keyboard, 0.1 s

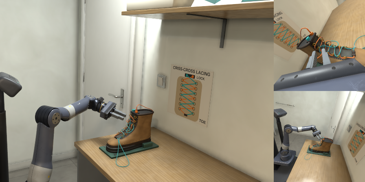R -52 465 1431, 92 25 -31, -38 36 -85, 20. Base. Camera 642, 1 21 98, 100 -6 0

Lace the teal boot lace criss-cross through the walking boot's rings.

> d2 f2 w3 k7 e3 l1
